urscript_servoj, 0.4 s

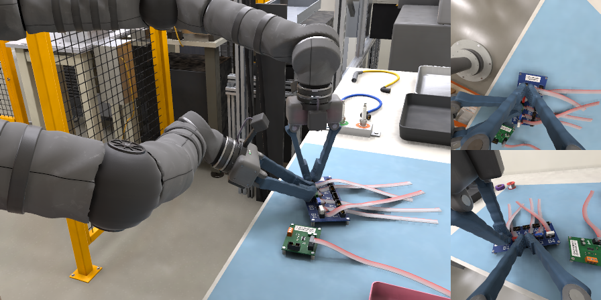R joints 71 -1 -102 79 39 -94 -51, 667 105 29, 87 -2 -48, -2 -100 0, 0. L joints 90 17 -105 54 -109 92 -82, 684 155 38, 2 0 -100, 100 -1 2, 0. Camera 497 -659 505, 2 90 -44, 100 -4 -3
servoj([1.2445, -0.0165, -1.7770, 1.3714, 0.6816, -1.6449, -0.8964]) # right
rq_move(255) # right
servoj([1.5662, 0.2998, -1.8371, 0.9442, -1.9021, 1.5998, -1.4306]) # left
rq_move(255) # left

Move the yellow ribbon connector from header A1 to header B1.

servoj([1.2586, -0.0043, -1.7552, 1.4091, 0.7179, -1.6773, -0.9047]) # right
servoj([1.5952, 0.3167, -1.8371, 0.9808, -1.9011, 1.6140, -1.4211]) # left
rq_move(223) # left
